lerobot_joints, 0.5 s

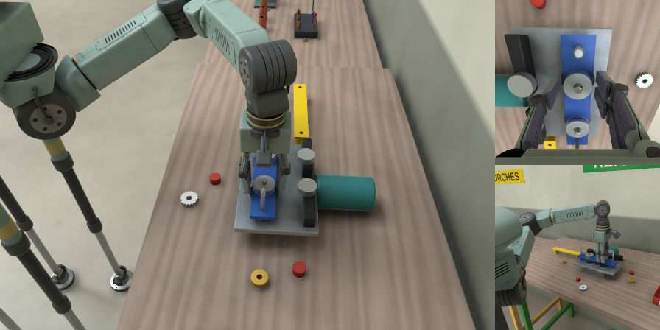R joints -38 110 79 99 68 97 26, 696 -128 109, 0 0 -100, -100 0 0, 53. Torso joints 602. Base. Camera 708 -646 670, -6 70 -71, 100 7 -1
{"j1.pos": -37.9, "j2.pos": 110.1, "j3.pos": 79.4, "j4.pos": 99.2, "j5.pos": 68.5, "j6.pos": 96.6, "j7.pos": 25.6, "grip.pos": 44, "t1.pos": 602.1, "forward.pos": 0.0, "left.pos": 0.0, "turn_left.pos": 0.0}

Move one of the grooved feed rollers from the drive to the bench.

{"j1.pos": -37.9, "j2.pos": 110.0, "j3.pos": 79.5, "j4.pos": 99.2, "j5.pos": 68.5, "j6.pos": 96.6, "j7.pos": 25.6, "grip.pos": 32, "t1.pos": 602.1, "forward.pos": 0.0, "left.pos": 0.2, "turn_left.pos": 0.0}
